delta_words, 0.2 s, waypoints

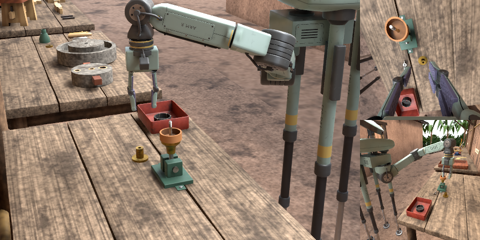R -106 481 1324, 0 100 0, -99 0 -15, 42. Base. Camera 666, -1 38 93, 100 2 0

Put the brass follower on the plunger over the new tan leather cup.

R left 15 down 44 away 18 tipaway 0 B500500500
